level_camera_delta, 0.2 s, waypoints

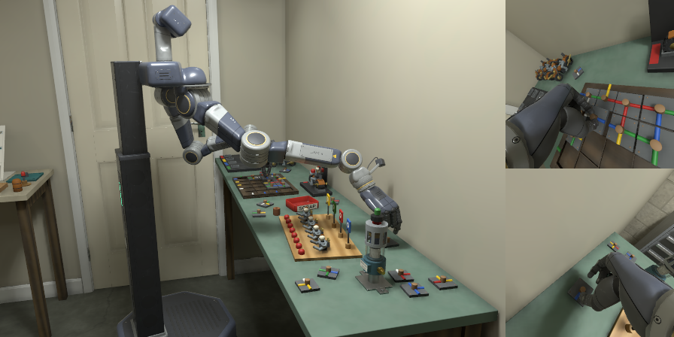R 411 509 1188, 20 97 12, 52 0 -86, 20, tips 15 23 124, 15 72 125, 6 44 74, -10 40 66, -21 39 60. L 55 519 1886, 1 100 1, -53 2 -85, 3, tips 15 -33 124, 16 -57 125, 6 -45 65, -10 -42 58, -22 -41 52. Base. Camera 566, -1 25 97, 100 2 0

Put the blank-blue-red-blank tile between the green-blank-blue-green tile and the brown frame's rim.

R499515500500499500493t500505500i500495500m500500499r500501499l500500499 L498507497503499506497t501492498i501507498m500500500r500500500l501501500 B500500500
